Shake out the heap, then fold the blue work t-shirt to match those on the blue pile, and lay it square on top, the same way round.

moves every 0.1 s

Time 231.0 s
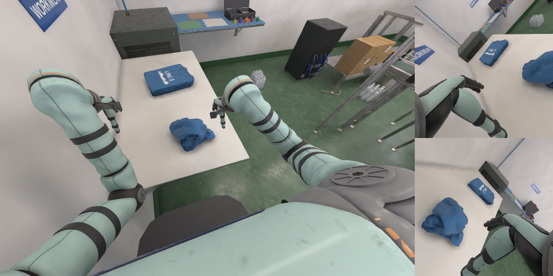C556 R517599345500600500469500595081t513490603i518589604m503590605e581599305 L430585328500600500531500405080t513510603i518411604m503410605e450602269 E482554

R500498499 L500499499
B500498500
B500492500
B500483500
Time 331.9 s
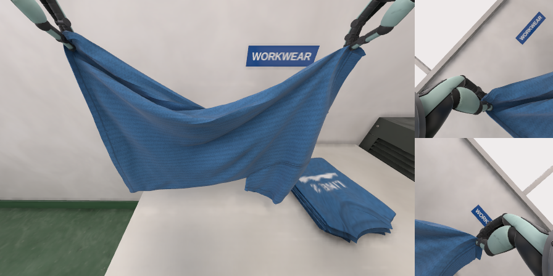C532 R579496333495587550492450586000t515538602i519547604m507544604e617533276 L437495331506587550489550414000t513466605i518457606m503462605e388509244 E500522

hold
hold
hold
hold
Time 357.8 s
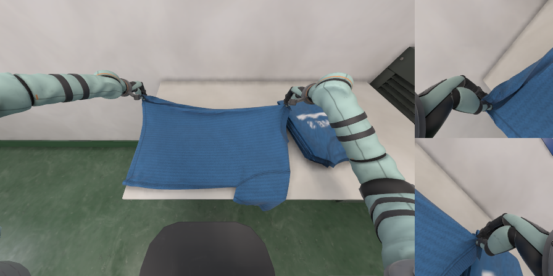C555 R589596361501599517507483598000t515538602i519547605m507544604e615586268 L429605383503598520487520403000t513465605i519456606m503462605e402535288 E500545

hold
hold
hold
hold
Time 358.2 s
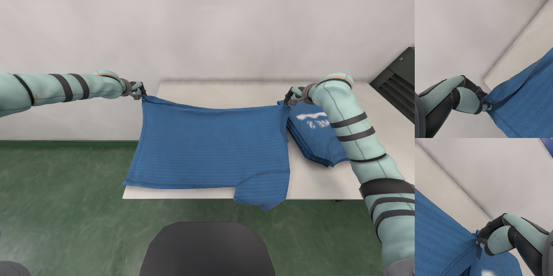C555 R589595361501599517507483598000t515538602i519547605m507544604e615586269 L429605383503598520487520403000t513465605i519456606m503462605e402535289 E500545

hold
hold
hold
hold
R500503498 L500500497
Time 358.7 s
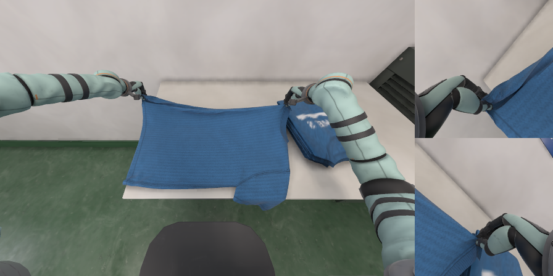C555 R589595361501599517507483598000t515538602i519547605m507544604e615586269 L429605383503598520487520403000t513465605i519456606m503462605e402535289 E500545

R500509496 L501502497
R499515493499500500500 L501504496
R499518492 L501505494499500500500
R499519491499500500500 L500505494
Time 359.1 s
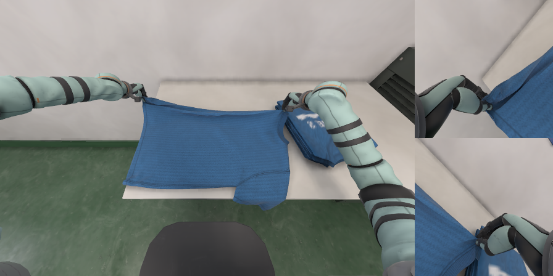C555 R588602359501599516507484598000t515538602i519547605m507544604e615589266 L429608382503598520487520403000t513465605i519456606m503462605e401536288 E500545

R499518489498500500500 L500506494
R499518488498500500500 L501506493
R499517488498500500500 L501507493499500500500t507457470
R499515487498499500500 L501507494
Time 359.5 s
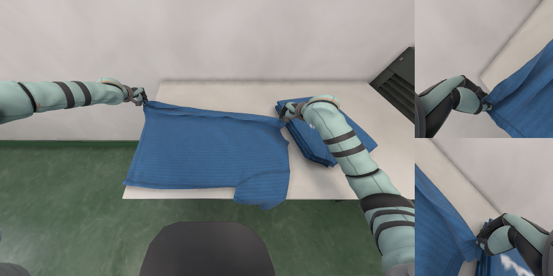C555 R588611354501599513507487599000t515538602i519547605m507544604e616592261 L429611380503598519487519403000t513465605i519456606m503462605e400538288 E500545

R499515485497499500500 L501507493
R499514484497499500500 L500507493
R499513483497499500500 L500507493499500500500
R499512481497499500500 L501507492
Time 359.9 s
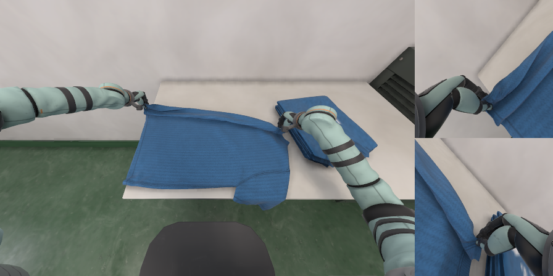C555 R588618347501600509506491599000t515538602i519547605m507544604e617595255 L429615378503598518487518402000t513465605i519456606m503462605e399540287 E500545

R499511480497499501500 L501507492
R500509484497499501500 L501505494
R500506488498499500500 L500504495
R500502493
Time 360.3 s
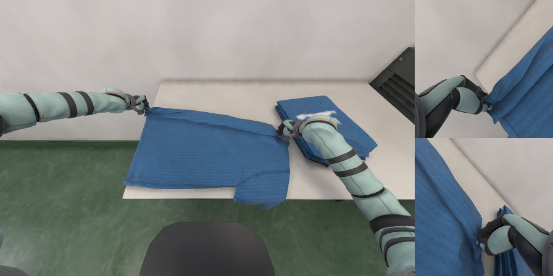C555 R587622341500600506504494600000t515538602i519547605m507544604e619596250 L430617376503598518487518402000t513465605i519456606m503462605e398543286 E500545

hold
R500499499
hold
hold
hold
L500499499
hold
hold
L500498499
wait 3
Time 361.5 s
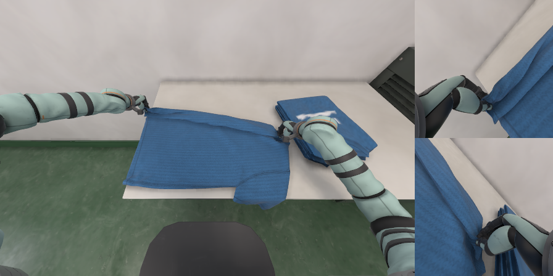C555 R587622340500600505504495600000t515538602i519547605m507544604e619596249 L429618376503598518487518402000t513465605i519456606m503462605e398543286 E500545

R499497495 L501498497
R499495491 L501498494
R498494486 L500499491
R497494482t504533477 L500499489499500501500
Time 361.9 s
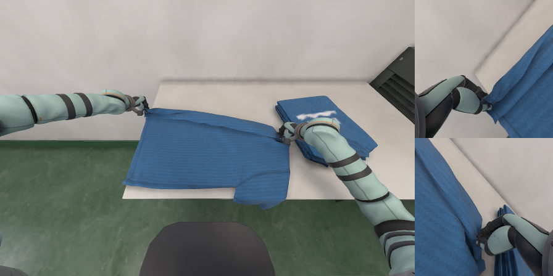C555 R587621337500600505504495600000t515538602i519547605m507544604e620596247 L430618374502598518487518402000t513465605i519456606m503462605e396543285 E500545

R498495481 L500498487
R498497481 L500498486500500500500
R498500481 L500498485
R498502482m497488493 L500499485
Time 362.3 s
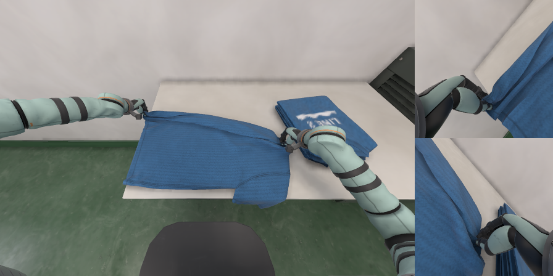C555 R586620329500600505504495600000t515538602i519548605m507545604e622596241 L430618368502598517488517402000t513465605i519456606m503462605e393543282 E500545

R499502485 L501499487
R500501489 L501498490
R500501494 L500499494
hold
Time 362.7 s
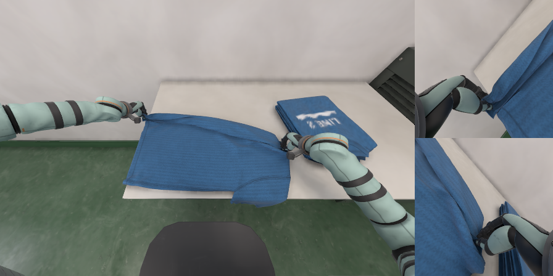C555 R586622324500600505504495600000t515538602i519548605m507545604e623596237 L430618365502598517488517402000t513465605i519456606m503462605e390543279 E500545

R500499499
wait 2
Rt504532477i497474485
Rt502522487i498483491m497494496
Rt499498499i499500499m497507500
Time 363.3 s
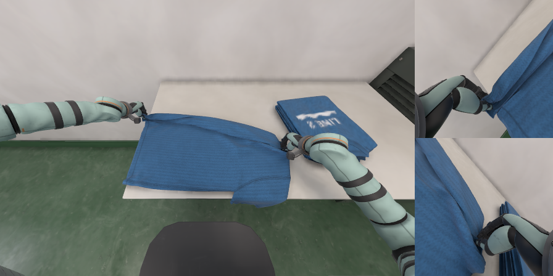C555 R585622324500600505504495600000t514538602i517548605m505545604e623596237 L430618365502599517487517402000t513465605i519456606m503462605e390543279 E500545

Rt498480502i500513500m498516501
Rt499476503i501515501m499519502
Ri500514501m499513501
Rt499491500i500506500m499505500
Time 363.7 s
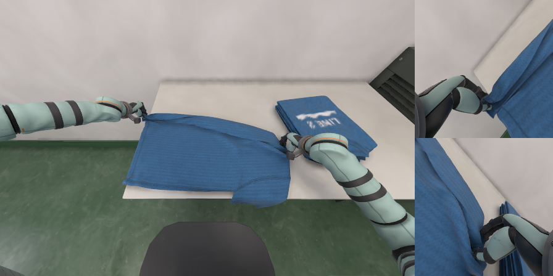C555 R585622324500600505504495600034t513516605i518563605m503563605e623596237 L430618365502599517487517402000t513465605i519456606m503462605e390543279 E500545

Rt500498500i500501500
hold
hold
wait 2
R500491499
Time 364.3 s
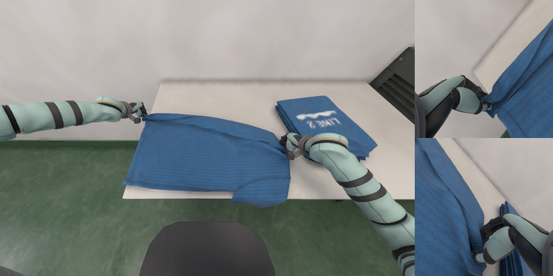C555 R585621324500600505504495600035t513516604i518563605m503563605e623596237 L430618365502599517487517402000t513465605i519456606m503462605e390543279 E500545

R500483500
R500478501
R499475503
R498480506499498500500
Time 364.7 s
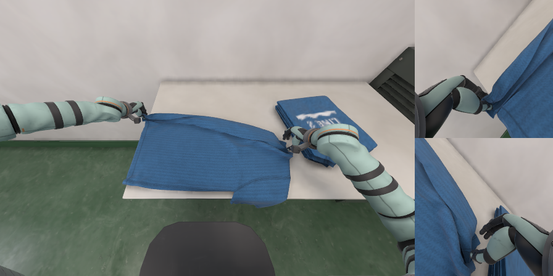C555 R585612325500600505504495600035t513516604i518563605m503563605e625592241 L430618365502599517487517402000t513465605i519456606m503462605e390543279 E500545

R497486509499496500500
R493490514498495500500e495498520
R490492519498495500500e491499526
R486493524498494500500e489499530
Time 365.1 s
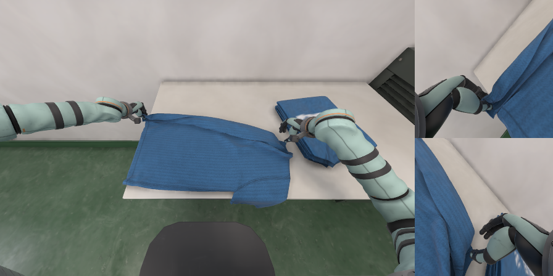C555 R582609333500600502496498600035t513516604i518563605m503563605e623590250 L430618365502599517487517402000t513465605i519456606m503462605e390543279 E500545

R484495527499495500500
R486496524499496500500
R489497517500497500500
R494497508
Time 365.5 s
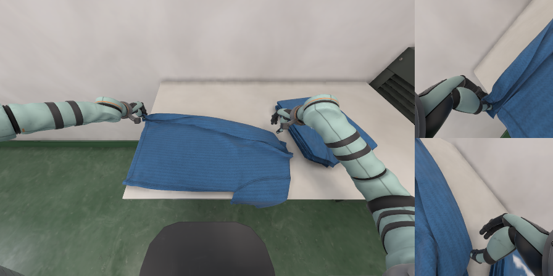C555 R576608342500600500490500600035t513516604i518563605m503563605e618589261 L430618364502599517487517402000t513465605i519456606m503462605e390543279 E500545

R498498502
hold
hold
R500499501500503500500t500503500i500497500m500497500
